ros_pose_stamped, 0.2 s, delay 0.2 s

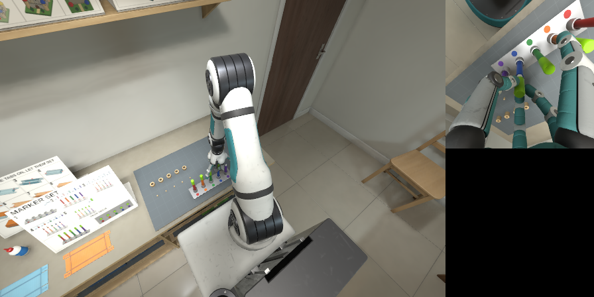R 442 -108 157, -1 0 -100, 100 0 -1, 12, tips 0 -14 146, 89 -29 145, 8 11 146, -8 11 146, -89 -29 145. Base. Camera 5 145 1000, 50 -33 -80, -55 -84 0
pose: {position: {x: 0.4418, y: -0.1077, z: 0.1575}, orientation: {x: -0.707, y: -0.707, z: 0.001, w: 0.002}}
gripper: {position: 0.0119}
thumb: {thumb_x: 0.0000, thumb_y: -0.0139, thumb_z: 0.1456}
index: {index_x: 0.0891, index_y: -0.0288, index_z: 0.1451}
middle: {middle_x: 0.0080, middle_y: 0.0114, middle_z: 0.1457}
ring: {ring_x: -0.0084, ring_y: 0.0113, ring_z: 0.1465}
little: {little_x: -0.0892, little_y: -0.0290, little_z: 0.1452}
base: {forward: 0.0000, left: 0.0000, turn_left: 0.000}

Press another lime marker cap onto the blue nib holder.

pose: {position: {x: 0.4408, y: -0.1071, z: 0.1358}, orientation: {x: -0.707, y: -0.707, z: 0.001, w: 0.002}}
gripper: {position: 0.0000}
thumb: {thumb_x: 0.0000, thumb_y: -0.0018, thumb_z: 0.1385}
index: {index_x: 0.0890, index_y: -0.0287, index_z: 0.1452}
middle: {middle_x: 0.0020, middle_y: 0.0036, middle_z: 0.1406}
ring: {ring_x: -0.0019, ring_y: 0.0011, ring_z: 0.1400}
little: {little_x: -0.0886, little_y: -0.0294, little_z: 0.1455}
base: {forward: -0.0002, left: 0.0002, turn_left: 0.000}
